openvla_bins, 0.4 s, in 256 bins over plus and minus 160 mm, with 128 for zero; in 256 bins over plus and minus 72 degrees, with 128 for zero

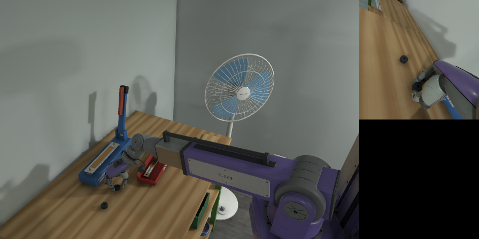R -254 275 1084, -4 83 56, -97 11 -23, 18, tips 15 31 121, 24 64 123, 6 65 122, -8 31 75, -17 31 67. Base. Camera 860, 4 -83 -56

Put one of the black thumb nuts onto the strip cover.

123 78 127 128 128 128 10 129 131 127 128 127 127 128 126 127 128 127 124 128 127 123 128 128 128
